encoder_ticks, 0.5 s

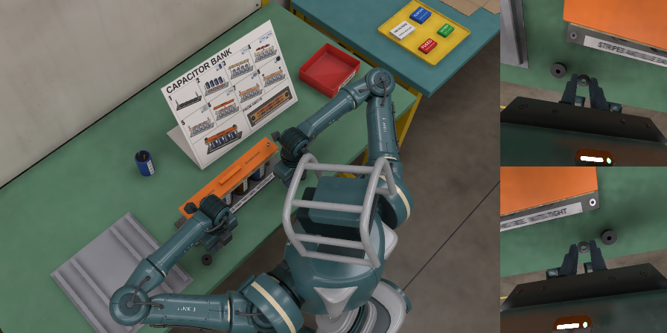R joints 115 45 -97 133 -69 87 -95, 299 -137 43, -1 -1 -100, 3 -100 1, 23. L joints 113 50 -94 135 -70 90 -95, 296 158 44, 0 1 -100, 1 -100 -1, 23. Torso joints 243. Base. Camera -191 476 1394, 39 -35 -85, -69 -72 -1
3355,2557,947,3561,1261,3035,967,23,3331,2612,975,3583,1249,3070,973,23,243,0,0,2048

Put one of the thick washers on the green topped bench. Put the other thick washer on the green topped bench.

3310,2555,911,3581,1190,3001,983,0,3297,2612,924,3603,1178,3026,982,0,243,0,0,2048
